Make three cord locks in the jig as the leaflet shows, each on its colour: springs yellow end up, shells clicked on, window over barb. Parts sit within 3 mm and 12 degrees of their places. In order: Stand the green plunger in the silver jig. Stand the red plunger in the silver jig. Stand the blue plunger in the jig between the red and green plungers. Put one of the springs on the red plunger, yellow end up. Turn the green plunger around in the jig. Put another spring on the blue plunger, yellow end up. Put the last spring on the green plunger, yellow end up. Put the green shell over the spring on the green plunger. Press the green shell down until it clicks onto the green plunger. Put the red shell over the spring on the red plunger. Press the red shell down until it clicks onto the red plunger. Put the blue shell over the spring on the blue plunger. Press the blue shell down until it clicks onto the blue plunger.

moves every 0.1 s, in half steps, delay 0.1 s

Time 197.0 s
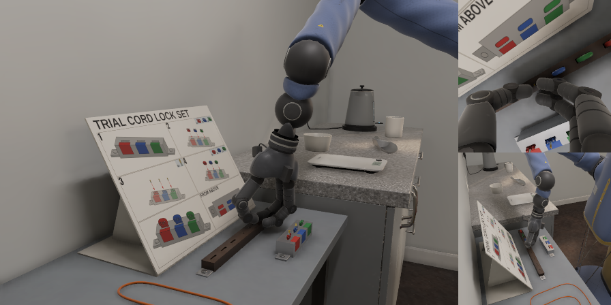C510 R513577454475596510586517548005t500485659i515512660m485512660e578434524

R499496497498498496500
R499498497499498497500
R499500497
hold
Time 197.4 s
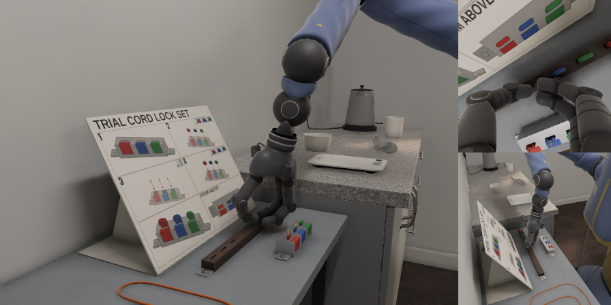C510 R513577453476597508585517549005t500485659i515513660m485513660e578435525

hold
hold
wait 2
R499496497502502501500
R499496497503502502500
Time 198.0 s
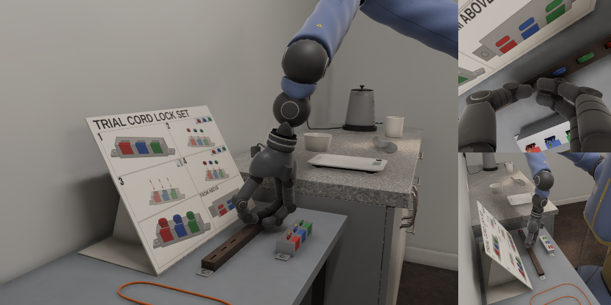C510 R513577453476597508585516549005t500485659i515513660m485513660e578435525

hold
R501500498
hold
hold
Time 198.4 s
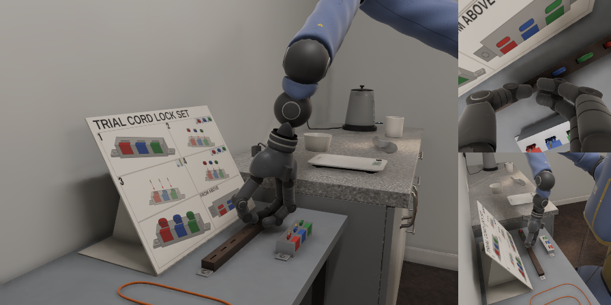C510 R513577454476596510586517549005t500485659i515513660m485513660e578434524

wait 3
Rt500505500i500495500m500495500
hold
Rt500505500i500495500m500495500
Rt500501499i500499499m500499499
Rt500501499i500499499m500499499
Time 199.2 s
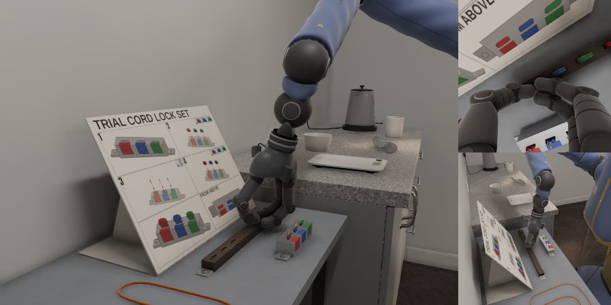C510 R513577454476596510586517549000t500490659i515509660m485509660e578434524

Rt500501499i500499499m500499499
hold
Rm500499500
hold
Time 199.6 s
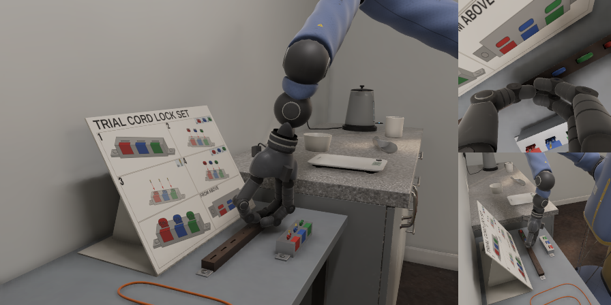C510 R513577454476596510586517549000t500491658i515508659m485508659e578434524

hold
Rt500498500i500502500m500502500
Rt500495501i500505501m500505501
Rt500495501i500505501m500506501
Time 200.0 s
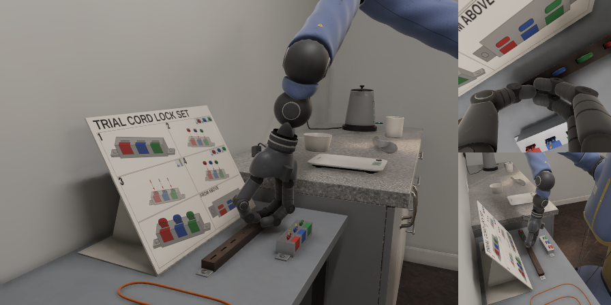C510 R513577454476596510586517549000t500490658i515508659m485508659e578434524

Rt500496501
Ri500502500m500502500
hold
hold
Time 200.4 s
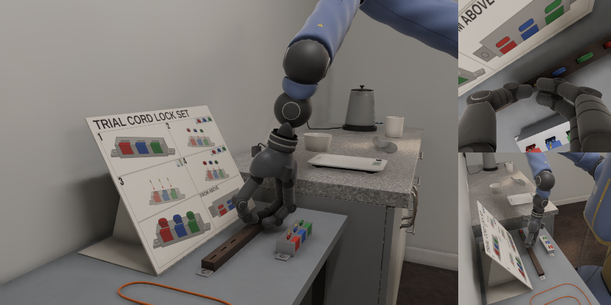C510 R513577454476596510586517549005t500486659i515513660m485513660e578434524

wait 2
Rt500505500i500495500m500495500
hold
Rt500505500i500495500m500495500
Rt500501499i500499499m500499499
Rt500501499i500499499m500499499
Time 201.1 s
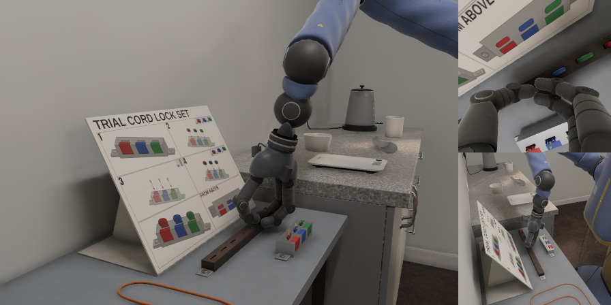C510 R513577454476596510586517549000t500490659i515509660m485509660e578434524

Rt500501499m500499499
Ri500499500
hold
hold
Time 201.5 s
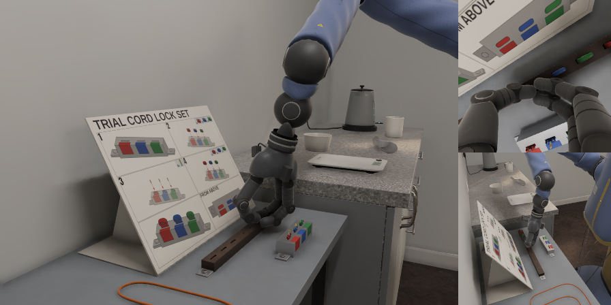C510 R513577454476596510586517549000t500491658i515508659m485508659e578434524

hold
Rt500498500i500502500m500502500
Rt500495501i500505501m500505501
Rt500494501i500505501m500505501
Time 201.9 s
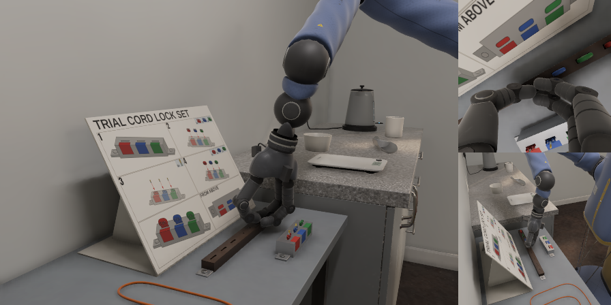C510 R513577454476596510586517549000t500490658i515508659m485508659e578434524

hold
Rt500498500i500502500m500502500
hold
R501496498497500501500
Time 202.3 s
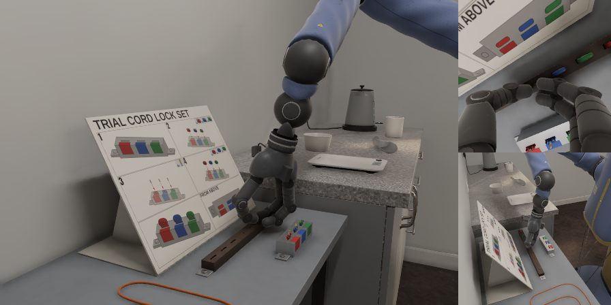C510 R513577454476596510586517549005t500485659i515513660m485513660e578434524

hold
R501498498
R501500498
R499500497
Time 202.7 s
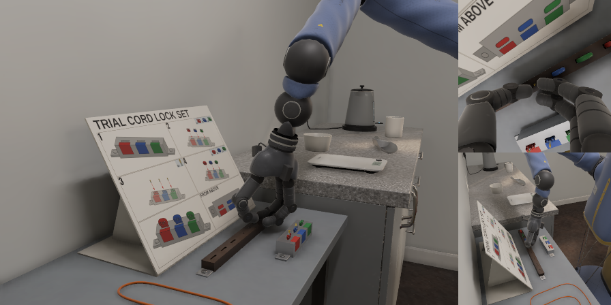C510 R513577454475597509586517549005t500485659i515513660m485513660e579435525

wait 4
Rt500505500i500495500m500495500
hold
Rt500505500i500495500m500495500
Rt500500499i500499500m500499500
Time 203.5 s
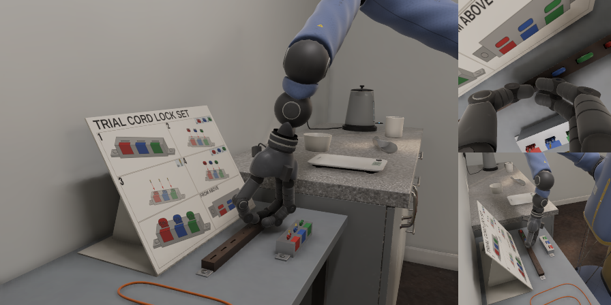C510 R513577454475597509586517549000t500489659i515510660m485510660e579435525

Rt500501499i500499499m500499499
Rt500501499i500499499m500499499
hold
hold
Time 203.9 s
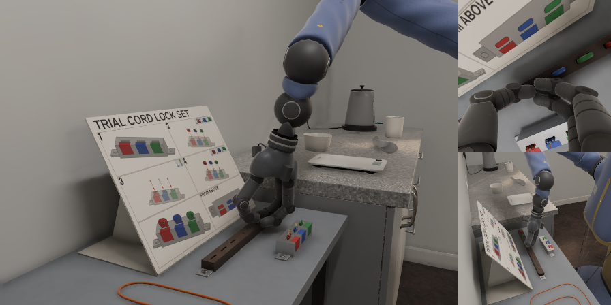C510 R513577454475597509586517549000t500490658i515508660m485508659e579435525

hold
Rt500498500i500502500m500502500
Rt500495501i500505501m500505501
Rt500495501
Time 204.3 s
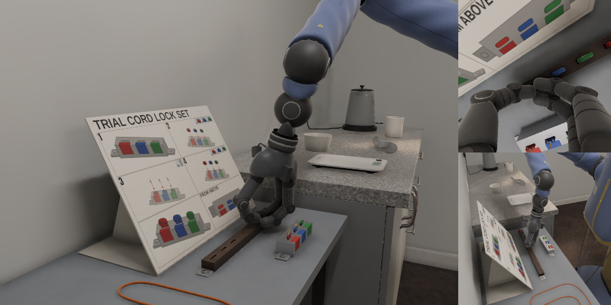C510 R513577454475597509586517549000t500491657i515508659m485508659e579435525

Rm500504501
Ri500502500m500502500
hold
hold
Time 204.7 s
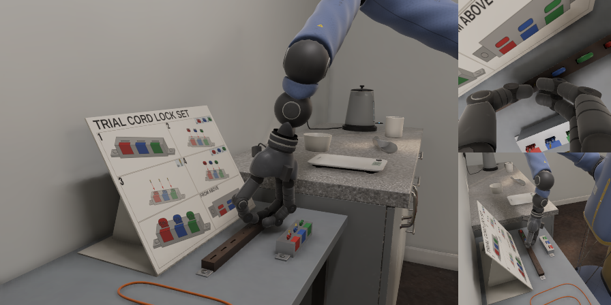C510 R513577454475597509586517549004t500486658i515512660m485513660e579435525

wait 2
Rt500505500i500495500m500495500
hold
Rt500505500i500495500m500495500
Rt500500499i500499499m500499499
Rt500501499i500499499m500499499
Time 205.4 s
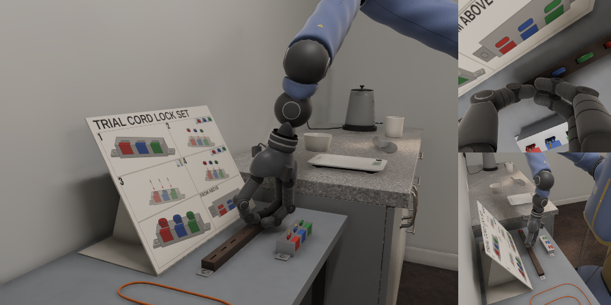C510 R513577454475597509586517549000t500491658i515508660m485509660e579435525

Ri500499499
Rm500499500
hold
hold
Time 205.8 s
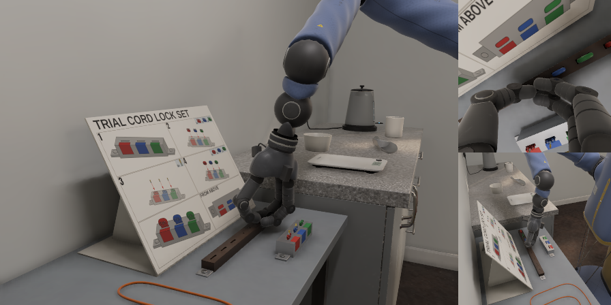C510 R513577454475597509586517549000t500491658i515508659m485508659e579435525

hold
hold
Rt500498500i500502500m500502500
Rt500495501i500505501m500505501
Rt500495501i500505501m500505501
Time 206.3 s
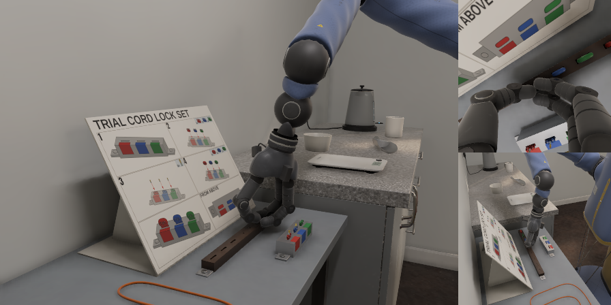C510 R513577454475597509586517549000t500490658i515508659m485508659e579435525

Rt500496501
Ri500502500m500502500
hold
R500496496501500498500
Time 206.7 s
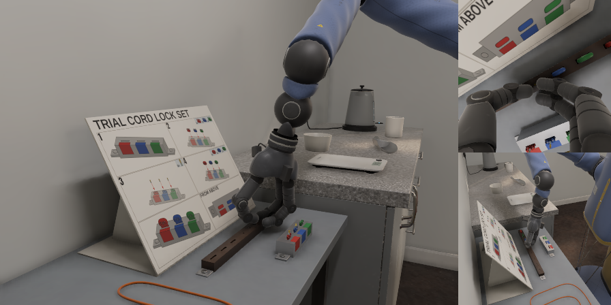C510 R513577454475597509586517549004t500486659i515513660m485512660e579435525

hold
R499498497501502498500
R499500497
R499500497
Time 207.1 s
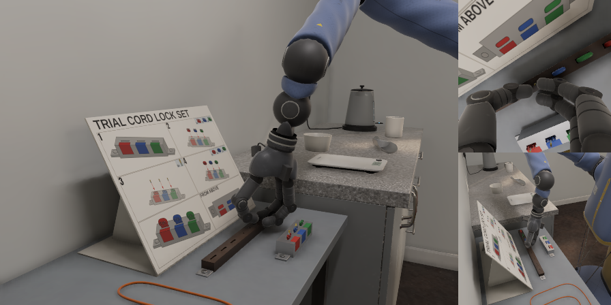C510 R513577453477597509586516548005t500486659i515513660m485513660e578434524

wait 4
R498498499
R496498500
hold
hold
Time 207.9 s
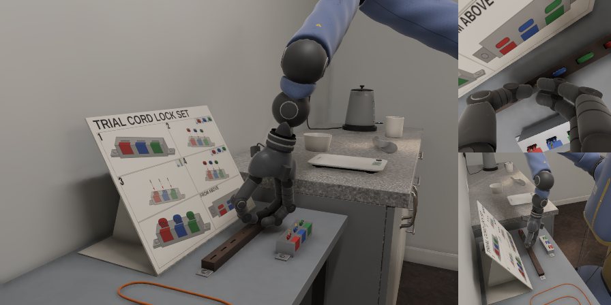C510 R512577454477597509586516548005t500486659i515513660m485513660e578435524

R501498498
Rt500505500i500496500m500496500
Ri500495500m500495500
Rt500505500i500495500m500495500
Rt500500499i500499499m500499499
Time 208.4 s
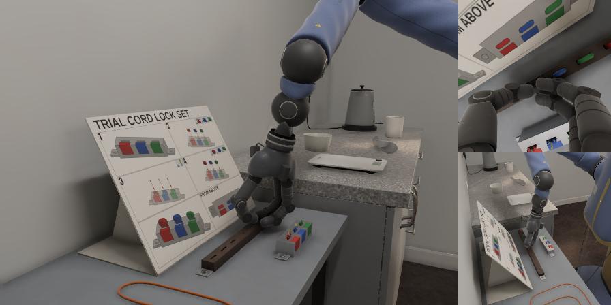C510 R512577454477597509586516548000t500489659i515510660m485510660e578435524

Rt500501499i500499499m500499499
Rt500501499i500499499m500499499
Ri500499500
hold
Rt500499500i500501500m500501500
